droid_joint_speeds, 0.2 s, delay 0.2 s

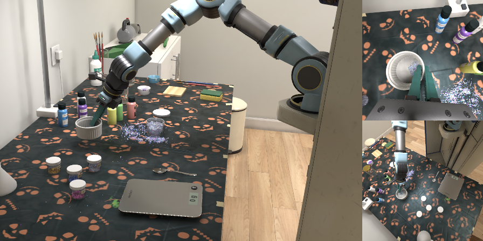R joints 73 59 36 89 -83 29 -109, 609 -687 72, 26 -41 -87, -85 -53 -1, 8. Torso joints 661. Camera 1222 587 663, -57 -73 -38, -80 60 5

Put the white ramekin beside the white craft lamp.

[0.00, 0.01, -0.01, -0.01, 0.00, 0.00, 0.00, 1.00, 0.000]
